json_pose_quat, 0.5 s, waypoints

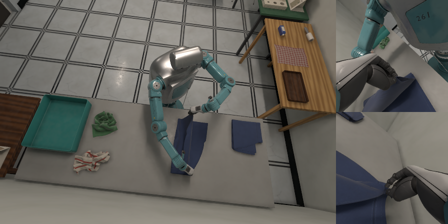R 693 -377 885, 0 0 -100, 95 30 0, 0, tips 17 42 123, 28 54 124, 4 58 125. L 381 -87 1029, 0 0 -100, 60 80 0, 0, tips 13 -44 121, 21 -53 124, 5 -56 125. Base. Camera 598 -594 2195, -27 28 -92, 61 79 6
{"right": {"position": [0.693, -0.377, 0.885], "rotation": [0.001, -0.591, -0.807, 0.002], "gripper": 0.000, "thumb": [0.017, 0.042, 0.123], "index": [0.028, 0.054, 0.124], "middle": [0.004, 0.058, 0.125]}, "left": {"position": [0.381, -0.087, 1.029], "rotation": [0.001, 0.315, 0.949, 0.002], "gripper": 0.000, "thumb": [0.013, -0.044, 0.121], "index": [0.021, -0.053, 0.124], "middle": [0.005, -0.056, 0.125]}, "base": [0.000, 0.000, 0.000]}

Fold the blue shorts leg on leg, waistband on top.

{"right": {"position": [0.692, -0.377, 0.884], "rotation": [0.001, -0.588, -0.809, 0.002], "thumb": [0.019, 0.068, 0.110], "index": [0.020, 0.038, 0.117], "middle": [0.004, 0.050, 0.120]}, "left": {"rotation": [0.004, 0.313, 0.950, 0.006], "thumb": [0.019, -0.066, 0.110], "index": [0.020, -0.036, 0.116], "middle": [0.005, -0.045, 0.120]}}
